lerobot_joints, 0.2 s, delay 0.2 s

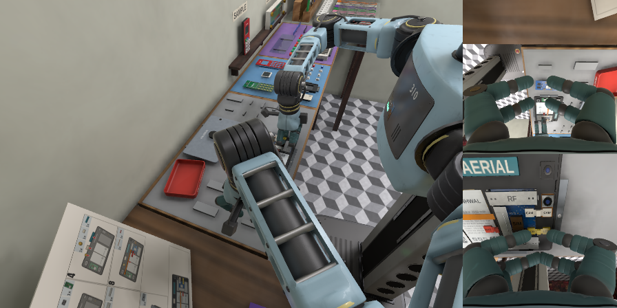R joints 79 45 -94 123 -96 85 -4, 333 -113 3, -14 1 -99, -12 -99 0, 18, tips 19 -18 109, 19 16 109, -19 4 108, -19 -4 108. L joints 86 74 -77 125 -80 93 45, 380 247 131, -2 -14 -99, 99 -12 0, 16, tips 19 16 109, 19 -16 109, -19 -16 109, -19 15 109. Torso joints 618. Base. Camera 318 499 586, 24 -64 -73, -95 -30 -5
{"right_j1.pos": 78.6, "right_j2.pos": 44.6, "right_j3.pos": -94.3, "right_j4.pos": 123.4, "right_j5.pos": -95.7, "right_j6.pos": 85.0, "right_j7.pos": -3.9, "right_grip.pos": 16, "right_thumb_x.pos": 18.6, "right_thumb_y.pos": -18.1, "right_thumb_z.pos": 109.2, "right_index_x.pos": 18.6, "right_index_y.pos": 16.2, "right_index_z.pos": 109.3, "right_middle_x.pos": -18.6, "right_middle_y.pos": 4.5, "right_middle_z.pos": 107.6, "right_ring_x.pos": -18.6, "right_ring_y.pos": -4.4, "right_ring_z.pos": 107.8, "left_j1.pos": 86.2, "left_j2.pos": 74.3, "left_j3.pos": -76.8, "left_j4.pos": 125.3, "left_j5.pos": -79.7, "left_j6.pos": 92.9, "left_j7.pos": 44.7, "left_grip.pos": 14, "left_thumb_x.pos": 18.6, "left_thumb_y.pos": 16.1, "left_thumb_z.pos": 109.4, "left_index_x.pos": 18.6, "left_index_y.pos": -15.6, "left_index_z.pos": 109.2, "left_middle_x.pos": -18.6, "left_middle_y.pos": -15.6, "left_middle_z.pos": 109.2, "left_ring_x.pos": -18.6, "left_ring_y.pos": 15.5, "left_ring_z.pos": 109.1, "t1.pos": 617.5, "forward.pos": 0.0, "left.pos": 0.0, "turn_left.pos": 0.0}

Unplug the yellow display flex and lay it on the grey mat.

{"right_j1.pos": 79.4, "right_j2.pos": 45.1, "right_j3.pos": -93.4, "right_j4.pos": 124.1, "right_j5.pos": -94.4, "right_j6.pos": 85.8, "right_j7.pos": -3.7, "right_grip.pos": 3, "right_thumb_x.pos": 18.6, "right_thumb_y.pos": -0.3, "right_thumb_z.pos": 92.9, "right_index_x.pos": 18.6, "right_index_y.pos": -7.8, "right_index_z.pos": 84.4, "right_middle_x.pos": -18.6, "right_middle_y.pos": -16.0, "right_middle_z.pos": 84.2, "right_ring_x.pos": -18.6, "right_ring_y.pos": 16.3, "right_ring_z.pos": 83.8, "left_j1.pos": 86.2, "left_j2.pos": 74.3, "left_j3.pos": -76.8, "left_j4.pos": 125.3, "left_j5.pos": -79.7, "left_j6.pos": 92.9, "left_j7.pos": 44.7, "left_grip.pos": 14, "left_thumb_x.pos": 18.6, "left_thumb_y.pos": 16.2, "left_thumb_z.pos": 109.5, "left_index_x.pos": 18.6, "left_index_y.pos": -15.9, "left_index_z.pos": 109.3, "left_middle_x.pos": -18.6, "left_middle_y.pos": -15.9, "left_middle_z.pos": 109.3, "left_ring_x.pos": -18.6, "left_ring_y.pos": 15.7, "left_ring_z.pos": 109.3, "t1.pos": 617.5, "forward.pos": -0.2, "left.pos": -0.2, "turn_left.pos": 0.0}
